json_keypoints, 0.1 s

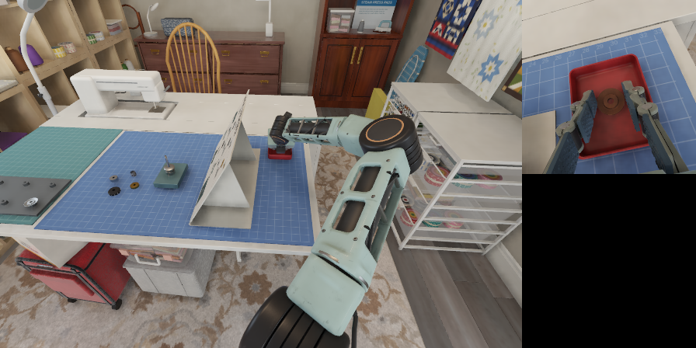R 610 -485 31, 53 -46 -71, -65 -76 2, 39. Base. Camera -13 85 616, 60 -45 -66, -60 -80 0
{"arm": {"points": [546.3, -429.0, 116.7, 628.8, -462.0, 30.8, 590.7, -507.1, 31.8]}, "base": [0.0, 0.0, 0.000]}

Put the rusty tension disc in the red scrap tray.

{"arm": {"points": [547.0, -428.6, 115.9, 631.6, -458.7, 29.7, 589.0, -509.2, 30.8]}, "base": [0.1, 0.1, 0.000]}
